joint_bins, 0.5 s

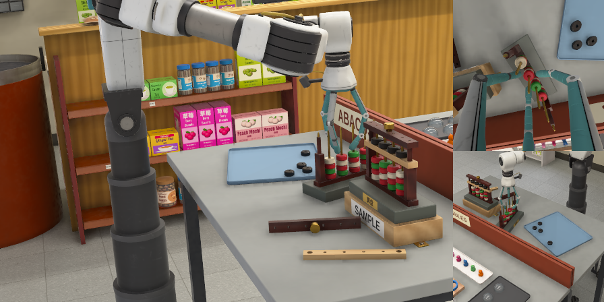R joints 70 42 -84 115 73 -89 24, 516 -135 964, 0 0 -100, 66 75 0, 37, tips 0 -25 199, 22 13 200, -21 12 200. Torso joints 485. Base. Camera -75 -1769 1468, 18 95 -28, 98 -20 -8

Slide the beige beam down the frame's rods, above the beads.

140 152 146 154 153 111 133 65 128 128 128 128 128 128 128 128 128 128 128 128 128
